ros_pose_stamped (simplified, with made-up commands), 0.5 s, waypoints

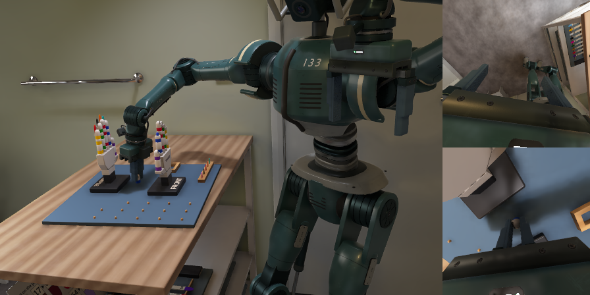R 408 -447 46, 6 -13 -99, -91 -41 0, 16. L 353 386 373, 0 0 -100, 0 -100 0, 110. Base. Camera 891 771 552, -53 -78 -32, -81 58 -7
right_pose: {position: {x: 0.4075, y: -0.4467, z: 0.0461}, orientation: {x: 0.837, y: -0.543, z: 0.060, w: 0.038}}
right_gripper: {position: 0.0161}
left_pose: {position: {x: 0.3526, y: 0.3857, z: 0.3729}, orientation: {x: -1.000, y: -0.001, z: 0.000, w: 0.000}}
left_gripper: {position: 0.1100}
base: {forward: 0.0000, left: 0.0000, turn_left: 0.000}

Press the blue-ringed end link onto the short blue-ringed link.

right_pose: {position: {x: 0.3745, y: -0.4142, z: 0.2377}, orientation: {x: 0.958, y: -0.277, z: 0.069, w: 0.019}}
right_gripper: {position: 0.0002}
left_pose: {position: {x: 0.3523, y: 0.3858, z: 0.3729}, orientation: {x: -1.000, y: -0.001, z: 0.000, w: 0.000}}
base: {forward: -0.0002, left: 0.0000, turn_left: 0.000}
